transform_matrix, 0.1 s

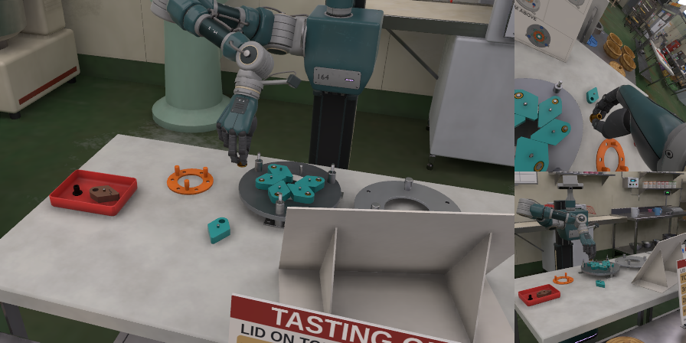R 538 -131 131, 0 -1 -100, 100 -9 0, 5, tips 16 37 124, 24 57 125, 7 57 125, -10 42 56, -22 42 51. Base. Camera 1509 176 718, -82 -23 -52, -28 96 2
matrix: 0.085 0.996 0.003 0.538 0.996 -0.085 -0.010 -0.131 -0.010 0.004 -1.000 0.131; gripper: 0.005; thumb: 0.016 0.037 0.124; index: 0.024 0.057 0.125; middle: 0.007 0.057 0.125; ring: -0.010 0.042 0.056; little: -0.022 0.042 0.051
base: 0.000 0.000 0.000

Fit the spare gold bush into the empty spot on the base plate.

matrix: 0.050 0.999 -0.006 0.497 0.999 -0.050 -0.010 -0.090 -0.011 -0.006 -1.000 0.132; gripper: 0.000; thumb: 0.016 0.046 0.121; index: 0.023 0.053 0.123; middle: 0.006 0.052 0.123; ring: -0.011 0.042 0.056; little: -0.021 0.042 0.051
